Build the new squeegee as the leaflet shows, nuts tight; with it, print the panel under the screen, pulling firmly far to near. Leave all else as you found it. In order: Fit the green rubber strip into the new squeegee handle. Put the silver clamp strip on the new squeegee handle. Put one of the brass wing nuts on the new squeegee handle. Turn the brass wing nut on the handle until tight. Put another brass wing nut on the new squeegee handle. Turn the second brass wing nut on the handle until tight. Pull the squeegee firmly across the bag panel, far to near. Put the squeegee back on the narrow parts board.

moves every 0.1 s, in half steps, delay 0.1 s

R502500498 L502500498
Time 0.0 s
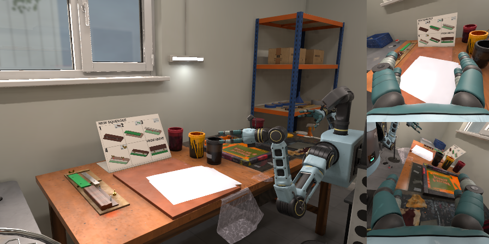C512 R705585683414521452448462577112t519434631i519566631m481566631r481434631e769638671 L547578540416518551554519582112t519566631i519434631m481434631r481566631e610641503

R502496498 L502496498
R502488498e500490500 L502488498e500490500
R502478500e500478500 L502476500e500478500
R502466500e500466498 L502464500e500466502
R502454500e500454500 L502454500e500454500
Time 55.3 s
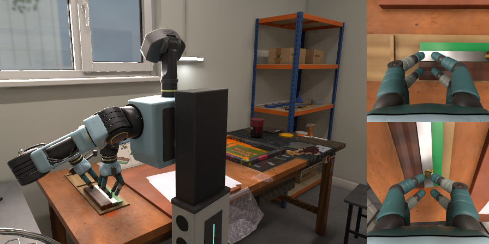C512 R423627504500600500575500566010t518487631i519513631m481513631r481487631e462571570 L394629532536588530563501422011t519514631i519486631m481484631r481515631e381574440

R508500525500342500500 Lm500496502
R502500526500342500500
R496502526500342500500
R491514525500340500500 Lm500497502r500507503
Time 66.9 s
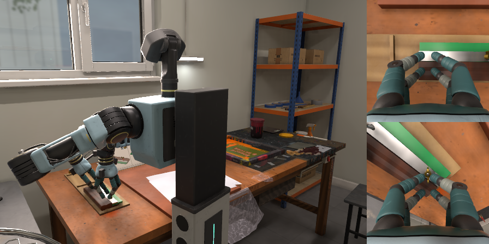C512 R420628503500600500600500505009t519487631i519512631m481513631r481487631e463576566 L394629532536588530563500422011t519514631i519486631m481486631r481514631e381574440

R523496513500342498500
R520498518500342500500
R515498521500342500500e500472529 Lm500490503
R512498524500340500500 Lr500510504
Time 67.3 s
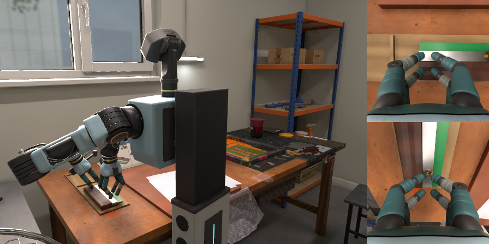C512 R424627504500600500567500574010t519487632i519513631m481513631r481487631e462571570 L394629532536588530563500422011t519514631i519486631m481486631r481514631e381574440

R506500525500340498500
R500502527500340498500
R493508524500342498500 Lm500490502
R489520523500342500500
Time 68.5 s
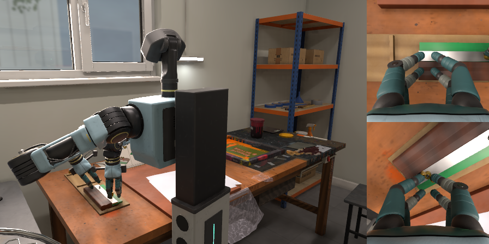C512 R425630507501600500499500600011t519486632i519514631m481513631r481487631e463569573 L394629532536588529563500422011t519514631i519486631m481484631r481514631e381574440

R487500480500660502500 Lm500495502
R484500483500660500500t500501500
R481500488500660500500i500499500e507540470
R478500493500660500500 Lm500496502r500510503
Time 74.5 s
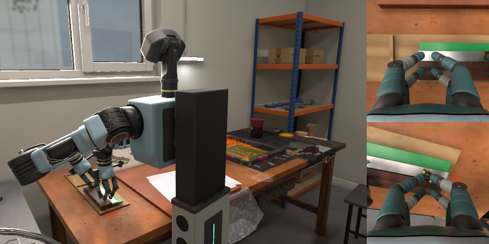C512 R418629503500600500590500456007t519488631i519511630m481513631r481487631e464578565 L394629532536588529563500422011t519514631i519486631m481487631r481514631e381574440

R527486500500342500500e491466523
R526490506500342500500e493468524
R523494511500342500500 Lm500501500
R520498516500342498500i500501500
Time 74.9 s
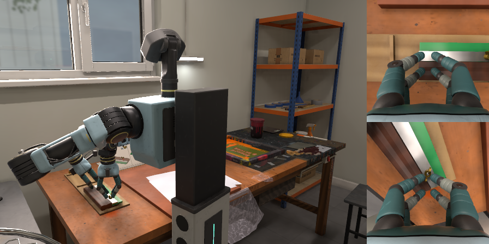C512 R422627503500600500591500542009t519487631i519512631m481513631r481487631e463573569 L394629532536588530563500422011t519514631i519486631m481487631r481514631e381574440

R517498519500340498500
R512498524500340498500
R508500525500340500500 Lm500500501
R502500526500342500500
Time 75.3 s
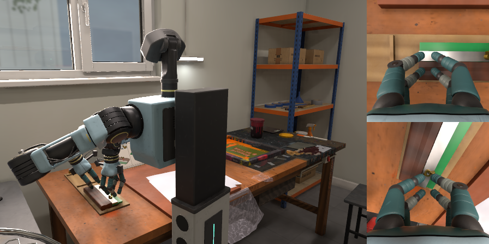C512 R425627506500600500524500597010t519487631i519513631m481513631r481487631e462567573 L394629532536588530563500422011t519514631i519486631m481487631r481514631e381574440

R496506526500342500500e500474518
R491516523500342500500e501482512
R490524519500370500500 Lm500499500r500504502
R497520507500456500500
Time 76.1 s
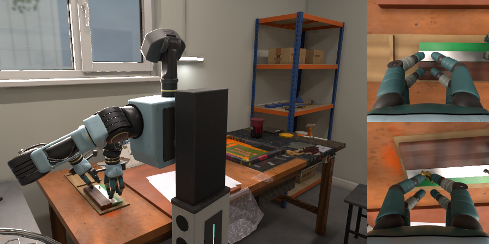C512 R424631510500600501449500586011t518487631i519513631m481513631r481487631e462565575 L394629532536588529563500422011t519514631i519486631m481486631r481513631e381574440

R501500477500650500500e503536479
R495500479500650500500e505540476
R491500479500650500500t500501501 Lr500505503
R488500482500650500500i500498500
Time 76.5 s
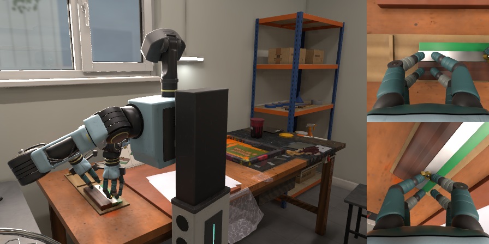C512 R424630505501600500539500592012t518486631i519514631m481513631r481487631e463572571 L394629532536588529563500422011t519514631i519486631m481486631r481513631e381574440

R484500485500652502500t501501500i500498499 Lr500506502
R481502490500652500500
R478502493500652500500i500497499
R477502499500652500500i500497499e508534474 Lm500500501
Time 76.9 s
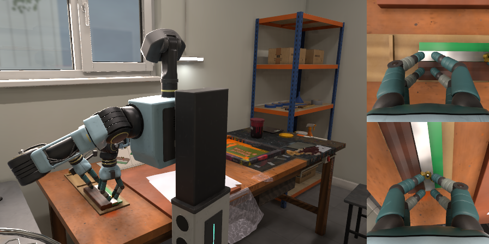C512 R422630503501600500595500531012t518486632i519514632m481513631r481487631e463576566 L394629532536588529563500422011t519514631i519486631m481486631r481514631e381574440

R480500502500638500500t501502500e509532477
R486500503500594500500
R493502504500550500500t502503499i500495498
hold
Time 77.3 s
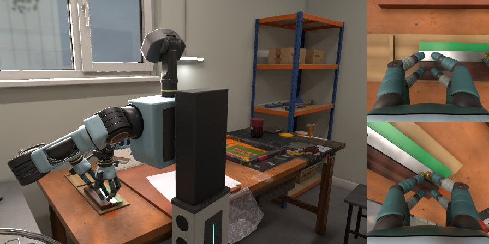C512 R418630503501600500593499464013t518486632i519515632m481513631r481487631e465580564 L394629532536588530563500422011t519514631i519486631m481487631r481514631e381574440

Ri500494498 Lm500499501
hold
R500500500500504500500t502503499i500493498
R497500503500534500500 Lm500498501
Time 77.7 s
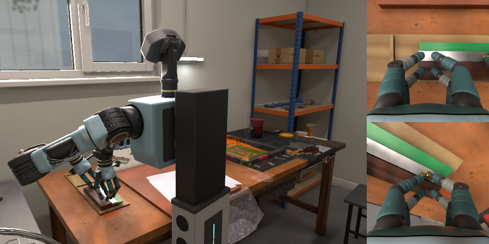C512 R418630503501600500592499460013t518486632i519515632m481513631r481487631e465581564 L394629532536588530563500422011t519514631i519486631m481487631r481514631e381574440

R492500508500576500500i500492498
R489500513500612500500t503503498i500492497
R487502517500632500500i500491497e511518493
R490500519500638500500t503504498e510514500
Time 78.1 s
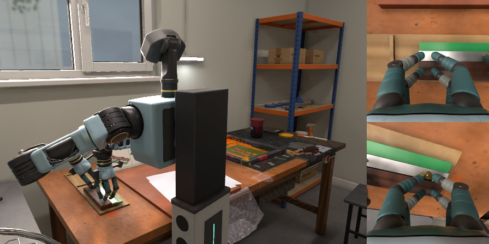C512 R417630504500600499568499427013t518486631i519515632m481513631r481487631e466583562 L394629532536588530563500422011t519514631i519486631m481487631r481514631e381574440

R493500522502640500500
R496500519502612500500i500490497 Lm500497501r500505503
R499500513500570502500t503505498i500490496
Rt504506498i500489496
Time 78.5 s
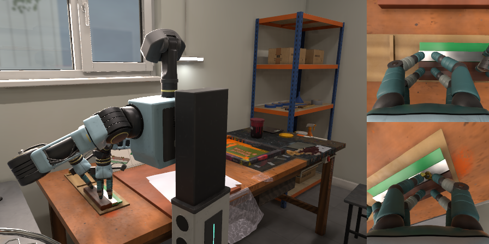C512 R416630507500600500507500400014t517485631i519516632m481513631r481487631e467585562 L394629532536588530563500422011t519514631i519486631m481486631r481514631e381574440

hold
Ri500488496
Rt505507498i500487495 Lr500506503
R500500500500492500500
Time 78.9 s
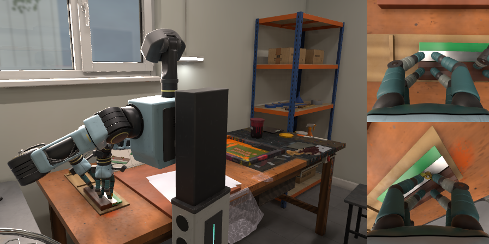C512 R416630507499600500499500400014t517485631i519516632m481513631r481487631e468586563 L394629532536588530563500422011t519514631i519486631m481486631r481513631e381574440

R501500494500454500500 Lr500507503
R503498487500416500500i500486495
R507492484500392500500t504507498
R508482488500392500500t503507498i500486495 L502510500
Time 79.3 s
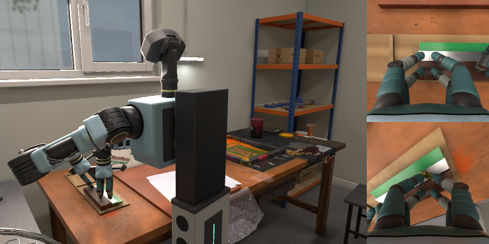C512 R416630506500600500528500404011t521487631i519514631m481513631r481487631e466583563 L394629532536588529563500422011t519514631i519486631m481486631r481513631e381574440

R504462501500420500500t501506498i500488495 L502490500
R498452509498442500500 L492472500500498500500r500507502
R498458500495438503500t498499500i500504502 L465460500500490500500m500499500
R503472485494420508500t497496501i500508503 L433458501498482502500m500501499r500500499
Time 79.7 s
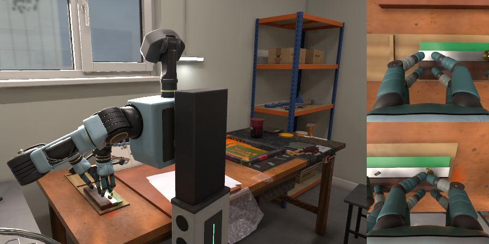C512 R415625506499600499568500427000t522491630i519504628m481513631r481487631e464578566 L393627532536588529563500423011t519514631i519486631m481484632r481518633e380573439

R506484470492400512500t497496501i500508503e495486507 L402472502498474502500r500496498
R506492464491390514500 L380488505498470502500r500495498
R506496462491384516500 L367496503498468502500
R507496459492382518500 L364500504498468502500
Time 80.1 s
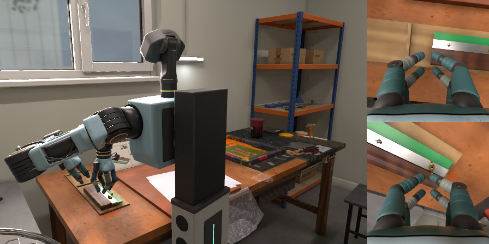C512 R416622502496600494594502465008t519488631i519511631m481513631r481487631e463576567 L380623532532589533572500431011t519514631i519486631m481486631r481516632e379571440

R507496459495382522500i500501500 L363500502498466502500
R507496459496382526500 L363502502498466502500
R507496459496382528500 L364502504498464502500
R509498459498384529500 L367502503500466502500
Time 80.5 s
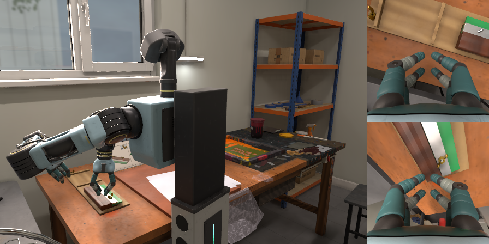C512 R416622495491599487594513530009t519487631i519513631m481513631r481487631e462573567 L357623533526589537583499445011t519514631i519486631m481486631r481515631e378570445

R507496459499384531500 L378502503501468504500
R507498459501384533500 L392500502501472504500
R507496459502386536500 L414500501501476504500
R507496459504386538500e495488497 L437500502500482502500
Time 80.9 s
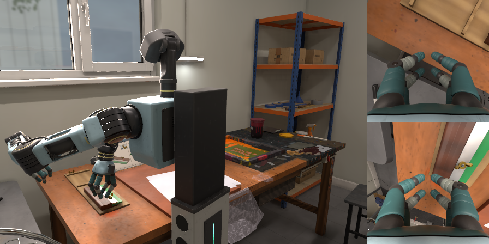C512 R417621488486596478546526585009t519487631i519513631m481513631r481487631e460569567 L334624534518589542592499462011t519514631i519486631m481486631r481515631e377569456

R507496459505386542500
R509496459508388543500 L484498502
R509498459508388545500
R507498459509392547500
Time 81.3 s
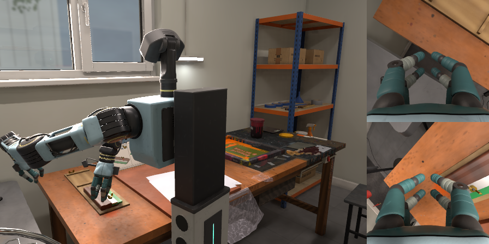C512 R417621481481594470480526595009t519487631i519513631m481513631r481487631e459566567 L327624534516589543594499467011t519514631i519486631m481486631r481515631e377568460

R506496462511398547500
R507496466510408543500
R506496472508424537500
R506498480506444527500
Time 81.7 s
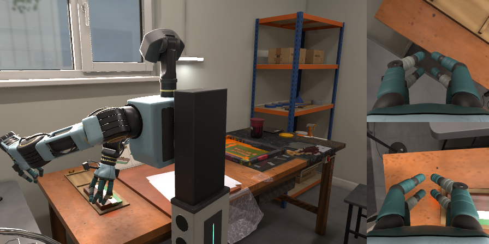C512 R418620474476590463428509569009t519487631i519513631m481513631r481487631e457562566 L327624534515589543595500467011t519514631i519486631m481486631r481515631e377568460

R504498489504466518500
hold
hold
hold
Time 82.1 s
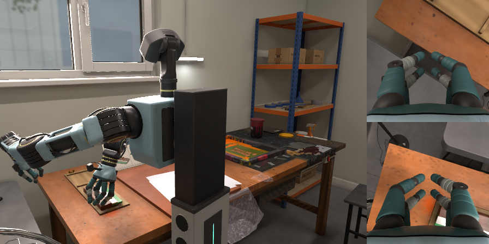C512 R418620472475588461415499553009t519487631i519513631m481513631r481487631e457561565 L327624534515589543595500467011t519514631i519486631m481486631r481515631e377568460

hold
L504498499
hold
R504500499
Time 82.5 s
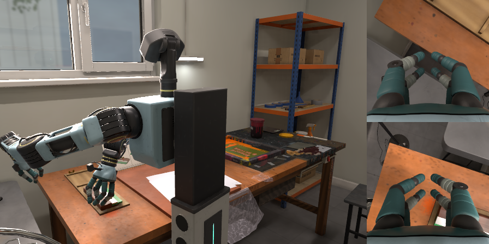C512 R418620472475588461415499553009t519487631i519513631m481513631r481487631e457561565 L327624534515589543595500467011t519514631i519486631m481486631r481515631e377568460

R506500499
hold
hold
hold
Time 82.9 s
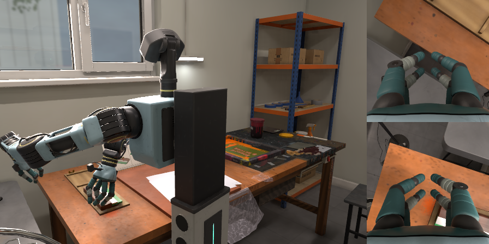C512 R418620472475588461415499553009t519487631i519513631m481513631r481487631e457561565 L327624534515589543595500467011t519514631i519486631m481486631r481515631e377568460

hold
B500500499
B500500497
B500501494
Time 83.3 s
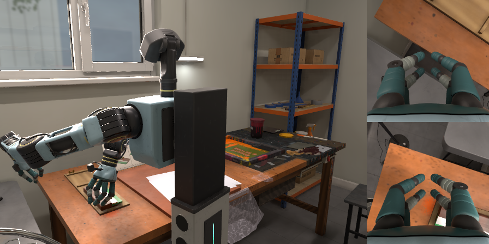C512 R418620472475588461415499553009t519487631i519513631m481513631r481487631e457561565 L327624534515589543594500467011t519514631i519486631m481486631r481515631e376568460

B500501491
B500501488
B501501486
B501501485
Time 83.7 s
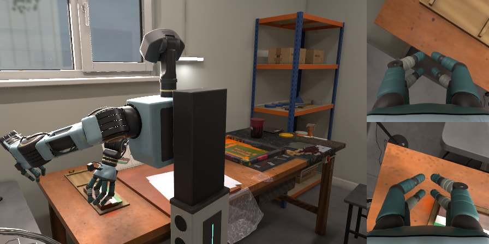C512 R418620474473588462417499556009t519487631i519513631m481513631r481487631e459561566 L328624539517589542593500464011t519514631i519486631m481486631r481515631e375568464

B500501484
B500501484
B501501484
B501501485
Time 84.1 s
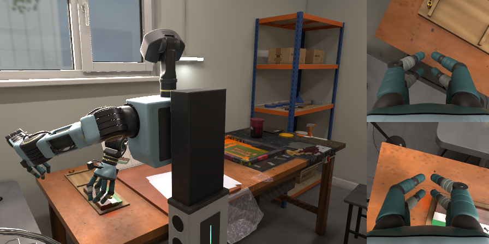C512 R417620478472588463420499560009t519487631i519513631m481513631r481487631e463561568 L331624547519589542592500460011t519514631i519486631m481486631r481515631e374568470

B500501487
B500501489
B500501491
B500501494
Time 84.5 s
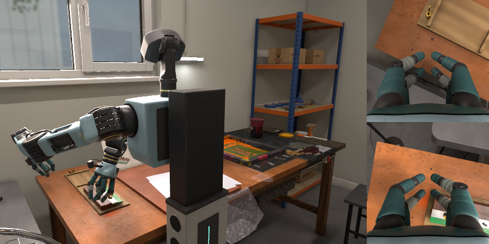C512 R416620480470588464422499563009t519487631i519513631m481513631r481487631e465561569 L332624553520589541590500457011t519514631i519486631m481486631r481515631e373568473

hold
hold
hold
hold
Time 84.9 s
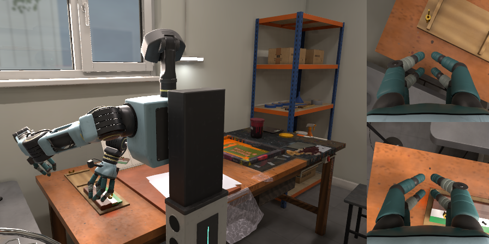C512 R416620481470588464423499564009t519487631i519513631m481513631r481487631e466561569 L333624554521589541590500456011t519514631i519486631m481486631r481515631e373568474

hold
hold
hold
hold
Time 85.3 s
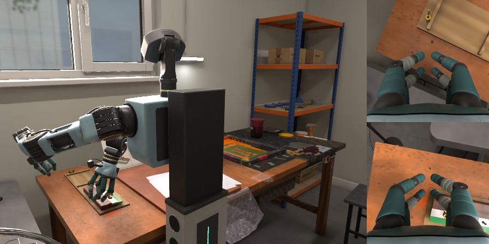C512 R416620481470588464423499564009t519487631i519513631m481513631r481487631e466561569 L333624554521589541590500456011t519514631i519486631m481486631r481515631e373568474

hold
hold
hold
hold
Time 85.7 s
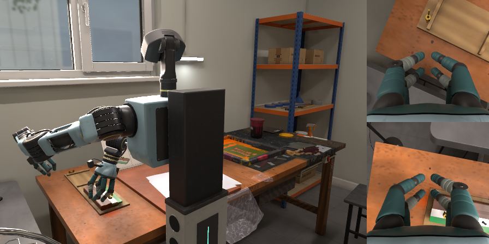C512 R416620481470588464423499564009t519487631i519513631m481513631r481487631e466561569 L333624554521589541590500456011t519514631i519486631m481486631r481515631e373568474

hold
hold
hold
hold
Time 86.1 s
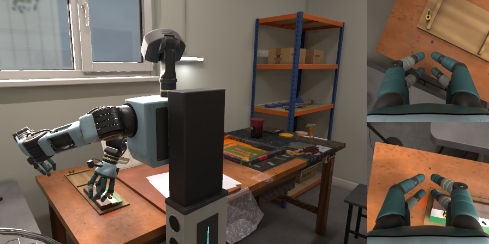C512 R416620481470588464423499564009t519487631i519513631m481513631r481487631e466561569 L333624554521589541590500456011t519514631i519486631m481486631r481515631e373568474

hold
hold
B500499493
B500498477
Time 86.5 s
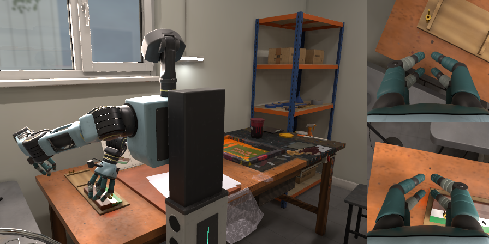C512 R416620481470588464423499564009t519487631i519513631m481513631r481487631e466561569 L333624554521589541590500456011t519514631i519486631m481486631r481515631e373568475

B500496460
B500495451
B500494452
B500495462
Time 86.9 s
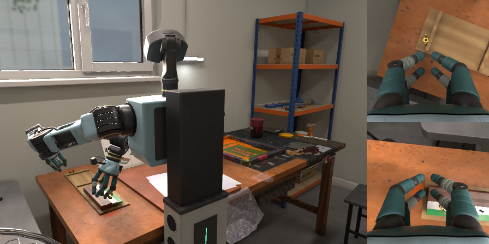C512 R417620492466588468431499573009t519487631i519513631m481513631r481487631e479561573 L344624575525589538583499445011t519514631i519486631m481486631r481515631e374568493

B500498479
hold
hold
hold
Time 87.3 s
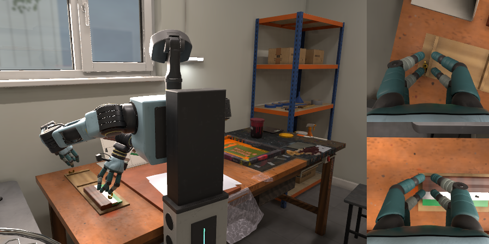C512 R418620496464588470435499576009t519487631i519513631m481513631r481487631e483561574 L350624583527589536580500440011t519514631i519486631m481486631r481515631e374568497

hold
L501510504t500498500i500502500m500502500r500498500
L495524503500502502500t500497499i500505498m500504499r500495498
L494534501t500491496i500514494m500513495r500487494
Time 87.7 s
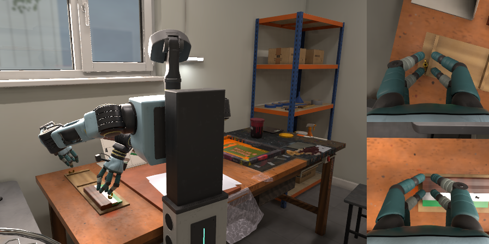C512 R418620496464588470435499576009t519487631i519513631m481513631r481487631e483561574 L349625583527589536580500440010t519513631i519487631m481486631r481514631e375568499

L496536501t500497499i500504499m500503499r500496499
L500534500t500494498i500509497m500508497r500492497
L502530500t500504502i500494503m500495503r500505503
L504522499i500494502
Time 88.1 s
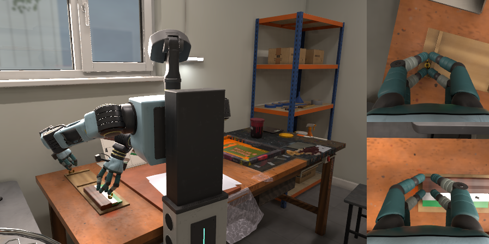C512 R418620496464588470435499576009t519487631i519513631m481513631r481487631e483561574 L348631583527589536580500440000t519508629i519495629m481493629r481507628e377569501

hold
hold
Lt500496500i500504500m500505500r500497501
hold
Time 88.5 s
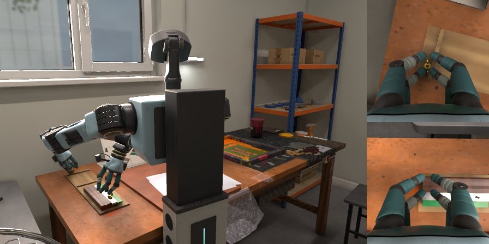C512 R418620496464588470435499576009t519487631i519513631m481513631r481487631e483561574 L348633583527589536580500440007t519512631i519489631m481488631r481510630e377570502

Lt500495500m500506500r500497501
L502502500t500495500i500504500m500501499r500501500
Lt500494497i500510495m500513494r500489495
Lt500484490i500526484m500528482r500473484
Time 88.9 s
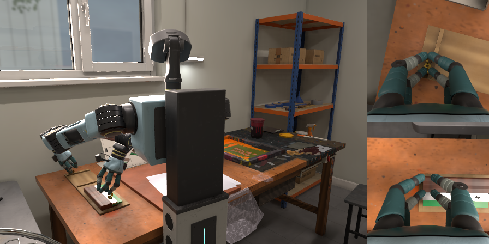C512 R418620496464588470435499576009t519487631i519513631m481513631r481487631e483561574 L348633583527589536580500440000t519507631i519493631m481492632r481509631e377570502

Lt500489493i500519489m500521488r500479489
Lt500497498i500508496m500510495r500489495
Lt500502500i500500499m500503498r500496498
hold
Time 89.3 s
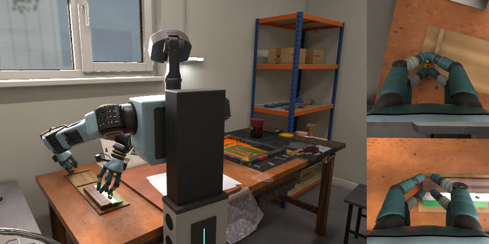C512 R418620496464588470435499576009t519487631i519513631m481513631r481487631e483561574 L348633583527589536580500440000t519506630i519495630m481494631r481508630e377570502

hold
Lt500498499i500503498m500507497r500493498
L502500500t500486493i500520488m500524486r500476487
L503498503500496500500t500478486i500532476m500535474r500465475
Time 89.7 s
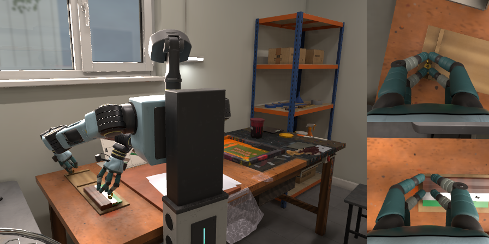C512 R418620496464588470435499576009t519487631i519513631m481513631r481487631e483561574 L348633583527589536580500440000t519508630i519494629m481493630r481509630e377570502

L504496509500492500500t500485491i500523485m500527482r500472483
L505496513500486500500t500492496i500514492m500519490r500481490
L504496516500484500500t500499500i500504498m500510496r500490496
L503496514500482500500t500503501i500497501m500503499r500496499
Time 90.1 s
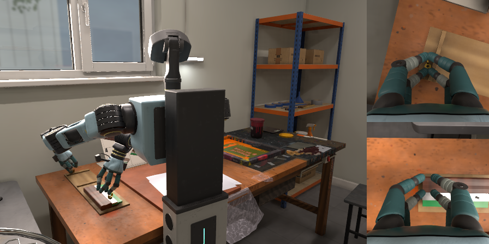C512 R418620496464588470435499576009t519487631i519513631m481513631r481487631e483561574 L348633585526589537582500443000t519506629i519495628m481494630r481508630e377570502

L503496512500484502500t500503501
L502496508500488502500
L503498503
Li500499501m500502499r500497499
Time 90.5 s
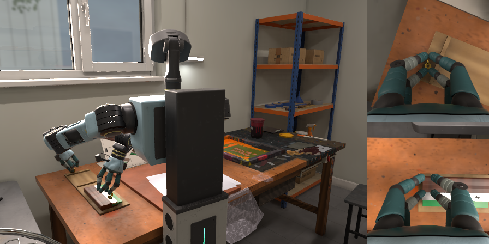C512 R418620496464588470435499576009t519487631i519513631m481513631r481487631e483561574 L348633587522589539587500451000t519509630i519493629m481493631r481509631e377570502

Lt500503501i500496502m500498500r500501500
Lt500504501i500494501m500496500r500503500
Lm500496500
Li500498500
